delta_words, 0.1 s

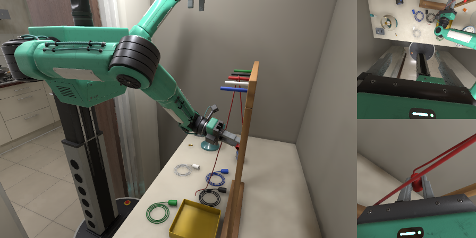R 213 359 581, 83 19 -53, -13 -85 -51, 24. L 72 -95 863, 0 100 0, -43 0 -90, 110. Camera 717, 0 41 91, 100 1 0

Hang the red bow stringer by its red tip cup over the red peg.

R left 3 down 49 away 3 tipaway 10 cw 2 tipright 2 close 23 L right 0
